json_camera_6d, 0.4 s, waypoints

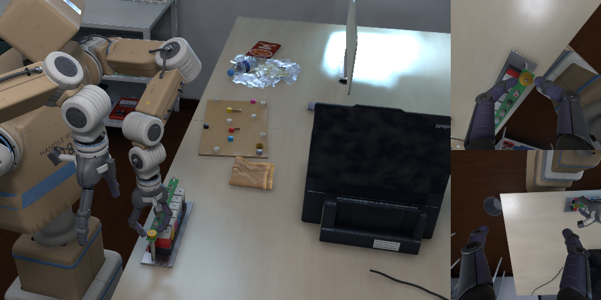R -246 125 1098, -2 84 55, 24 -53 81, 126, tips 0 -74 146, 0 74 147. L -192 209 1462, -3 84 55, -91 21 -36, 30, tips 0 24 146, 0 -23 147. Base. Camera 1094, 2 -84 -55
{"right": {"position": [-0.246, 0.125, 1.098], "rotation": [-0.969, -0.152, 0.193, 0.245, -0.527, 0.814], "gripper": 0.126, "thumb": [0.000, -0.074, 0.146], "index": [0.000, 0.074, 0.147]}, "left": {"position": [-0.192, 0.209, 1.462], "rotation": [0.417, 0.508, -0.754, -0.909, 0.209, -0.362], "gripper": 0.030, "thumb": [0.000, 0.024, 0.146], "index": [0.000, -0.023, 0.147]}, "base": [0.000, 0.000, 0.000]}

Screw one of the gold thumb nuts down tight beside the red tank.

{"right": {"position": [-0.246, 0.125, 1.098], "rotation": [-0.969, -0.151, 0.193, 0.245, -0.526, 0.815], "gripper": 0.126, "thumb": [0.000, -0.074, 0.146], "index": [0.000, 0.074, 0.147]}, "left": {"position": [-0.193, 0.209, 1.463], "rotation": [0.960, 0.170, -0.223, -0.280, 0.517, -0.809], "gripper": 0.030, "thumb": [0.000, 0.023, 0.146], "index": [0.000, -0.023, 0.147]}, "base": [0.000, 0.000, 0.000]}
